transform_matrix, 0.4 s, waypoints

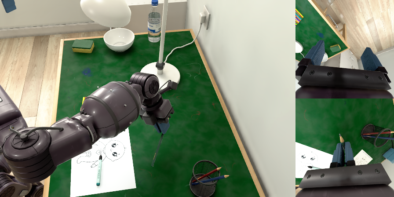R 525 -722 141, 9 -36 -93, 12 -92 37, 7. L 493 -26 355, 0 0 -100, 0 100 0, 94. Camera 54 -1016 871, 54 41 -73, 60 -80 0
right matrix: 0.989 0.121 0.087 0.525 0.145 -0.921 -0.361 -0.722 0.036 0.369 -0.929 0.141; gripper: 0.007
left matrix: -1.000 0.000 0.000 0.493 0.000 1.000 0.000 -0.026 0.000 0.000 -1.000 0.355; gripper: 0.094

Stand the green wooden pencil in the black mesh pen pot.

right matrix: 0.918 -0.333 0.213 0.513 -0.185 -0.839 -0.512 -0.772 0.350 0.431 -0.832 0.202; gripper: 0.000
left matrix: -1.000 0.000 -0.001 0.494 0.000 1.000 0.000 -0.026 0.001 0.000 -1.000 0.355
